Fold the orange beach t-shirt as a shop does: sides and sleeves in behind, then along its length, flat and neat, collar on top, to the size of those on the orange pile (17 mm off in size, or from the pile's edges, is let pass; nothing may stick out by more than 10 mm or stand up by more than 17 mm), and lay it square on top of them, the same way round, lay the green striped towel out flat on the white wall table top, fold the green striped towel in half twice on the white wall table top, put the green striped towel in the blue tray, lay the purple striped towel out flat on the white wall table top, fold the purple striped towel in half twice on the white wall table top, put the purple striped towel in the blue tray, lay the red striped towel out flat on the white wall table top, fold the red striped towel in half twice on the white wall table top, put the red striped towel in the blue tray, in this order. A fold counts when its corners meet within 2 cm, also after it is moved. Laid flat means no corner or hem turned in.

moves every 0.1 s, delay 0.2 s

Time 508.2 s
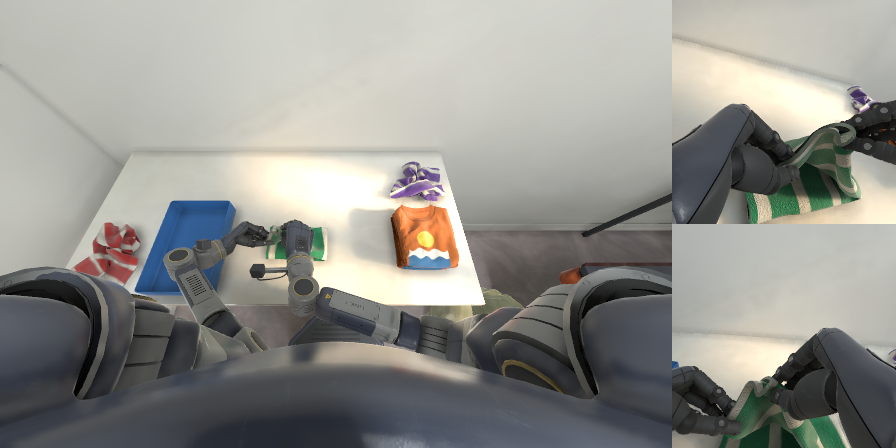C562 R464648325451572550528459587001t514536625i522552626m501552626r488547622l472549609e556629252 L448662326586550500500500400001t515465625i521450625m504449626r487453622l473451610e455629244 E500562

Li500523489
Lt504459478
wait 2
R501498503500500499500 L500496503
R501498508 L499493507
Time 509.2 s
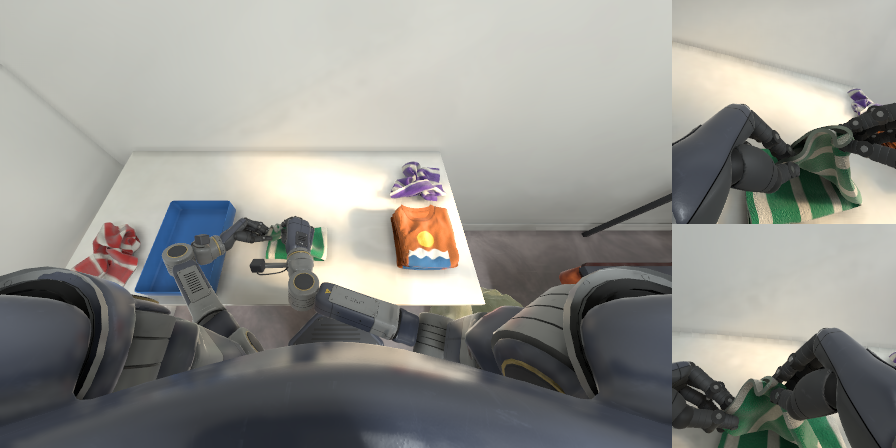C562 R464647329453573550527458587001t514536625i522552626m501552626r488547622l472549609e555629254 L447660329586550500500500400000t517463625i521449626m509448627r487453622l473451610e451629244 E500562

R503498525500500497500 L497487521500500502500
R503499525500500496500 L498489522500500502500
R503501525500500496500e496497517 L498491522500500502500
R503502525500499497500 L498492522501499502500
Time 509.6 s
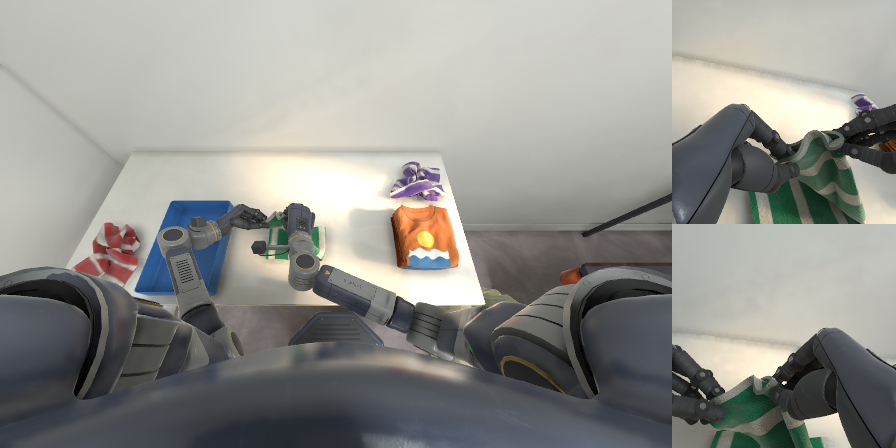C562 R465646339456575549525457587001t514536625i522552626m501552626r488547622l472549609e552629259 L445654337585553500500500400000t517463625i521449626m509448627r487453622l473451610e440629246 E500562

R503502525499499497500 L499493523501499502500
R503503525498499496500 L500494523500500502500
R503504524498499496500 L500495523500500502500
R502505524498500496500 L499497522500499503500
